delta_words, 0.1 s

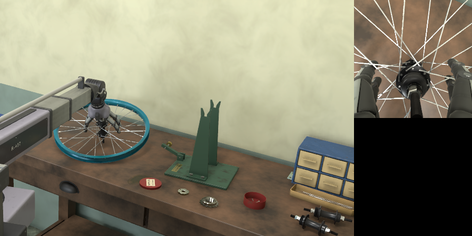R -261 746 1934, 10 87 49, 100 -8 -5, 126, tips 18 -74 147, 18 74 147, -18 74 147, -18 -74 146. Camera 831, 3 33 94, 100 -10 0

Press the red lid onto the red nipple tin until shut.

R up 1 tipaway 0t500500500i500500500m500500500r500500500
